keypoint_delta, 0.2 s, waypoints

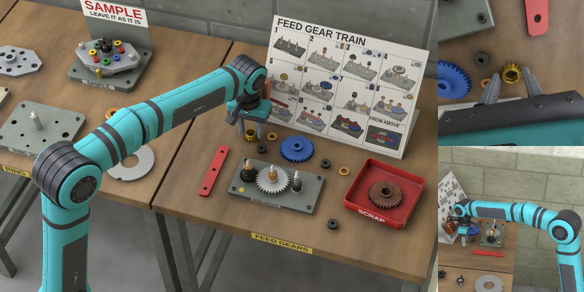R -36 1539 1327, 0 100 0, -94 0 35, 43. Camera 1565, -6 77 64, 100 8 0

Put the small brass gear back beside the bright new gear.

R500500500480501507520501492
